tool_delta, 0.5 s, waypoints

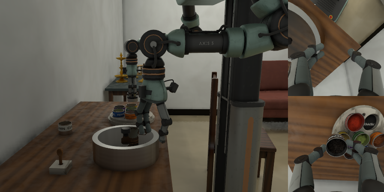R -62 257 1276, 0 100 0, 8 0 -100, 46, tips 0 -32 145, 12 31 146, -12 31 147. L 23 240 648, 0 100 0, 55 1 -84, 61, tips 0 40 145, 12 -39 146, -12 -38 146. Base. Camera 373, 0 21 98, 100 1 0

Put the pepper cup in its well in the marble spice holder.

R546625508500500463485t500515496i500489497m500487498 L500501500500500500501t500500500i500500500m500500500 B500500500
